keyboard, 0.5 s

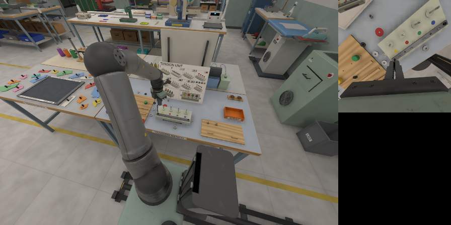R -67 591 581, 3 100 0, 69 -2 -73, 4. Base. Camera 735, 0 77 64, 100 0 0

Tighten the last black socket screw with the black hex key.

> d2 s2 e8 x2
